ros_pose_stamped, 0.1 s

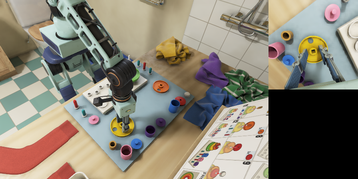R 569 -114 35, -1 1 -100, -96 28 1, 40. Base. Camera 839 -351 634, -46 50 -74, 70 71 4
pose: {position: {x: 0.5686, y: -0.1144, z: 0.0351}, orientation: {x: 0.601, y: -0.799, z: -0.005, w: 0.001}}
gripper: {position: 0.0404}
base: {forward: 0.0000, left: 0.0000, turn_left: 0.000}

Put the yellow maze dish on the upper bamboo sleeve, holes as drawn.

pose: {position: {x: 0.5685, y: -0.1153, z: 0.0351}, orientation: {x: 0.601, y: -0.799, z: -0.005, w: 0.001}}
gripper: {position: 0.0003}
base: {forward: -0.0002, left: -0.0001, turn_left: 0.000}
